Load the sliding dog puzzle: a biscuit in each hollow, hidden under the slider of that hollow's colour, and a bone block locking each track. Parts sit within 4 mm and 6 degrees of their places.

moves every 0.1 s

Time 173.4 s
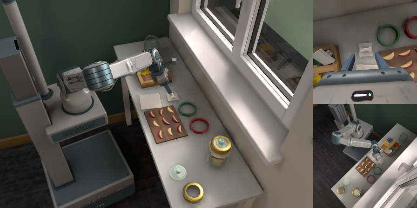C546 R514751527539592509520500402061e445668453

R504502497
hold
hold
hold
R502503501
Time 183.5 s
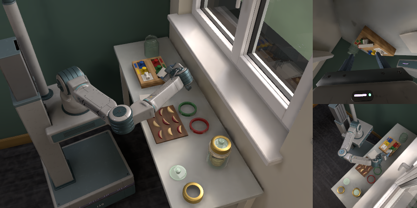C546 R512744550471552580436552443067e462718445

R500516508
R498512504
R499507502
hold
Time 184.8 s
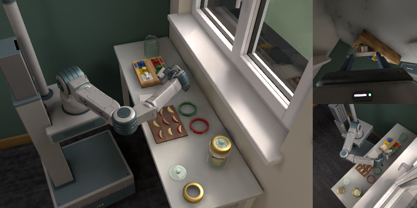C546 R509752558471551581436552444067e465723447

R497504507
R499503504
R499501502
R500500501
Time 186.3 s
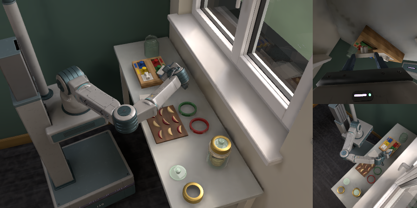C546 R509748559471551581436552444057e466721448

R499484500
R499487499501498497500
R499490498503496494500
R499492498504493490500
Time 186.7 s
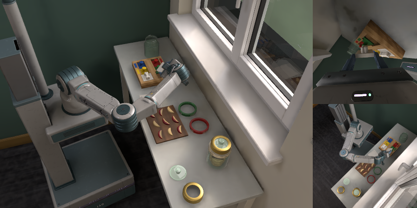C546 R508743559471551581441557443057e465719448

R498492497505491486500
R497491495507489481500e497513496
R497491493508487479500e497515496
R499493491508486477500
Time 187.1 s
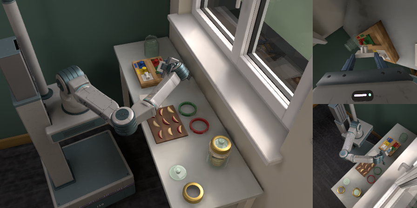C546 R507740557472551581464573441057e464723447

R500496490508486476500
R501498487509485476500
R502501486509485476500
R504502485508485476500
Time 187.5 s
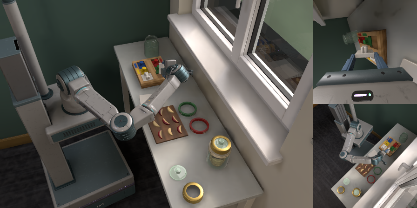C546 R508740552472551581503585447057e463730445

R504502485508485476500e497522500
R504503485508485476500
R504504485509485476500
R503503485509485475500
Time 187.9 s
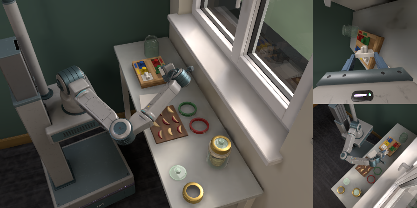C546 R509741545473551582547581465057e461738445

R503504486509485475500
R504505487508485475500e496510499
R504507489508485476500e496506498
R504508491508485476500e496502497
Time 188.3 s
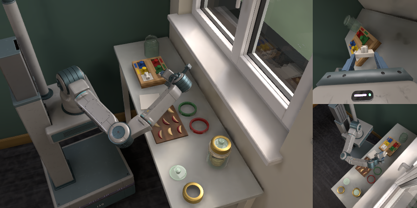C546 R511743540474551582578562486057e459743445

R504509494509485476500e497502498
R505510496509485475500e497499497
R505512498508485475500e498502499
R505512499508486476500e499506501
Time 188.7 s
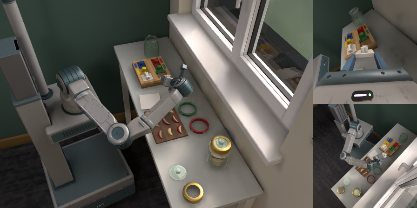C546 R513747539474551582593535507057e458744444

R504513500508486478500e500504501
R504513500507487480500e500501500
R503511500506490483500e499497498
R502511500504493488500e498499498
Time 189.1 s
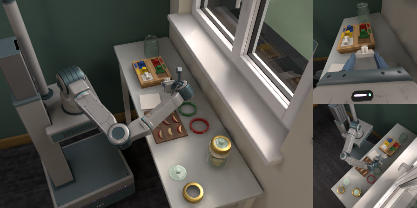C546 R514753539474550583596504527057e458745444

R501513500502496494500
R501513501
R500510501e498499498
R500506500e498493496
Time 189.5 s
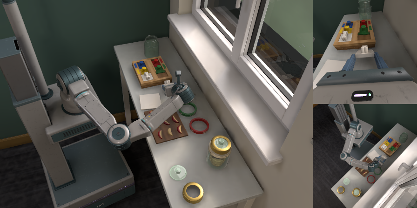C546 R515757539474550583596500530057e458746444

Re498492496
R500501500500500499500
hold
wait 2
R500501500
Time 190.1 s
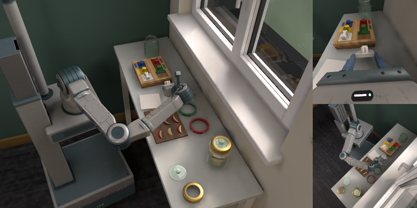C546 R515758539475550583596500530057e457744443

R500503500
R500505500
R500506500
R500506500
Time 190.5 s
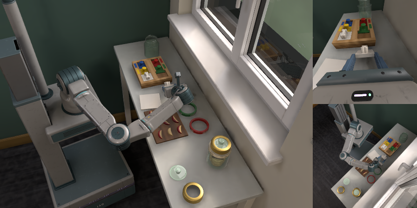C546 R515759539474550583595500530057e457745443

R500506500
R500505500
R500504499
R501505497497500499500
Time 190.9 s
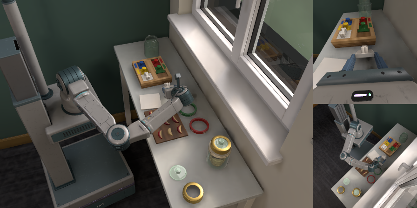C546 R515761539474549583596500530057e457746443

R501506495495500498504
R501507495493500498500
R501507495493500498500
R502507495493500498500
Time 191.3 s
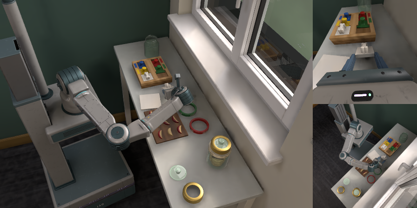C546 R515763537476555580596500529057e457743442

R502508495493499498500
R501507496493499498500
R501506497494500498500
R500505498496500499500
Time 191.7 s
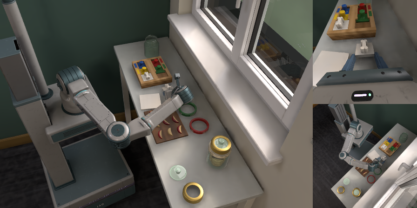C546 R516766535477562575595500530057e458740442

hold
R500502499498500500500
hold
R500501500
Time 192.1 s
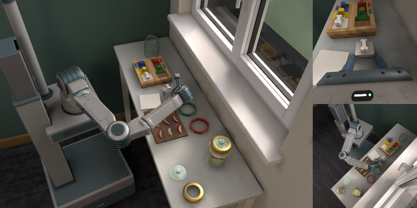C546 R516767535477564574595500530057e458739442

R500501500499500500513
hold
hold
hold
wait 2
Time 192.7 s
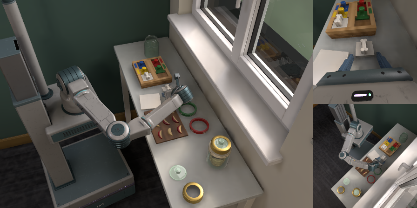C546 R516767535477564573595500530070e458739442

R500499501
R500495501
R500488500
R499479500
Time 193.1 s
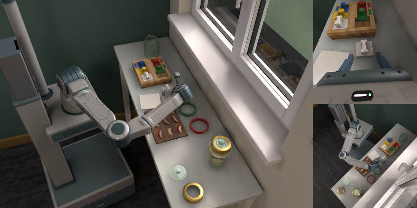C546 R516766535477564573595500530070e458738442

R500474500500503500500
R501473501498511501500
R502475501495519503500
R501475503494525503500
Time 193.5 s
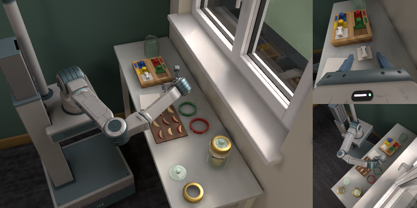C546 R516754535486566574599503516070e456730439

R500477506493528503500
R496480510493529504500
R492484514493529504491
R489488518493530504500
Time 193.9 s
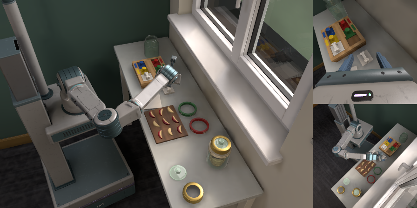C546 R515746539511573567597507476062e449710435

R487491520493530504500e490430514
R487495522493530504500e492423526
R489498523494529504500
R490500524493529504500
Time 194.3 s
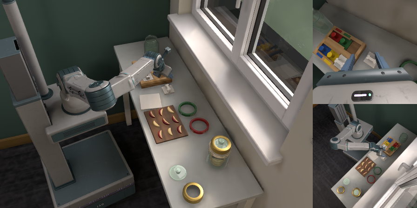C546 R510744548532580550578508438061e446679445

R492502525493530504500
R493504525493530504500e503439571
R494506524493529503500e507458567
R496508519494526503500e510474558
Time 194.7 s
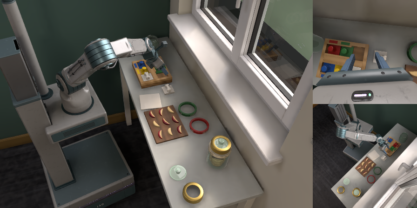C546 R507745558543586526547503412061e447654473

R498511515495521502500e512486546
R500517512498512501500e517499530
R501523509e519508517
R501522505500501501500e517511509
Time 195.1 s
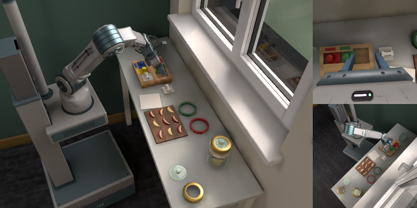C546 R507752563545588514529500404061e453652487

R501517503
R501510502
hold
R500501500
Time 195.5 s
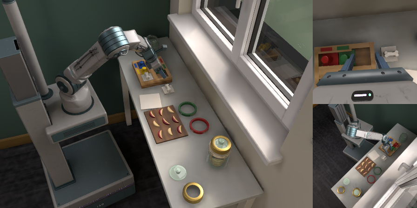C546 R507757564545588514529500404061e457655488

hold
hold
hold
R498500502
R497500505
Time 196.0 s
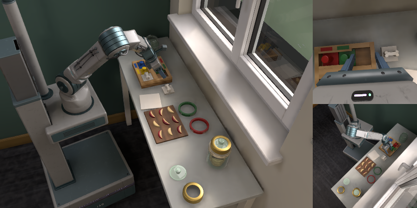C546 R507757565545588514529500404061e457655488

R497500508
R497500509
R497500508
R498500507
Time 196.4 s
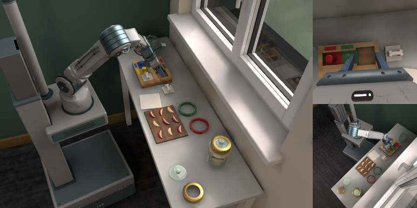C546 R506757568545588514529500404061e458655491

R499500505
R499500504
hold
hold
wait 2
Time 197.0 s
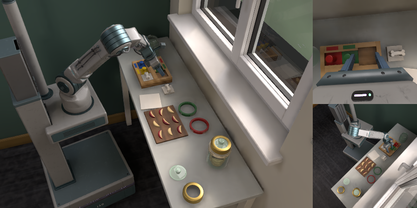C546 R505757569545588514529500404061e459655492

R500498498
R501496496
R501494496
R500491496
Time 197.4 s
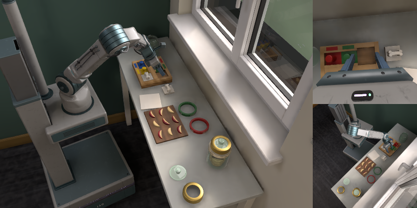C546 R506755568545588514529500404061e457654491

R499485494e489493492
R499481489e484491487
R501483479e480492481
R503488469e478493476
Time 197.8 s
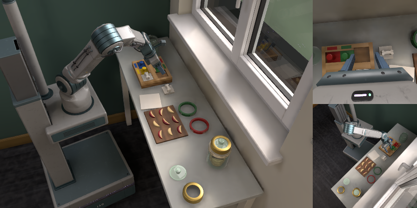C546 R506749562545588514529500404061e451651486

R504495461e478496472
R505500458e480499472
R505505463500499500500e485502475
R505508469e491504480
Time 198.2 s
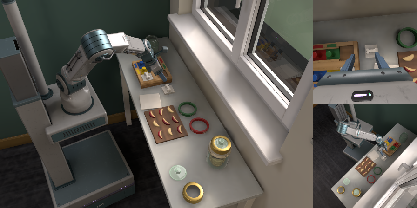C546 R507749546545588514530501405061e443650475

R504509478e496505486
R503508486
R502505493
hold
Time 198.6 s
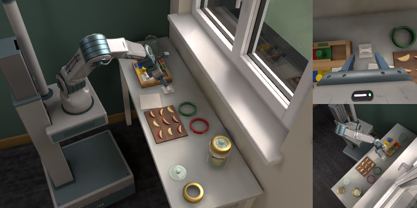C546 R509752541545588515530501405061e442652471

R501500499
hold
hold
hold
R501504501
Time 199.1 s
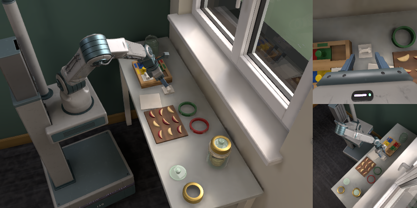C546 R509752541545588514530500405061e442652471

R504508501
R507514502
R510517502
R511520503
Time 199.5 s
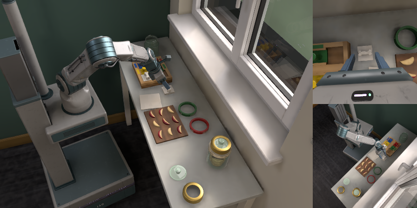C546 R512758541545588514530500405061e447655472

R510519503
R508516503e516514500
R506511502
R504506501
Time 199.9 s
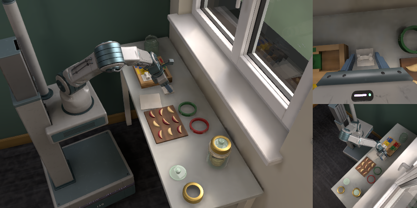C546 R515764542545588514530500405061e454660472

R501503500
R500501500
hold
hold
R500500500500500500479
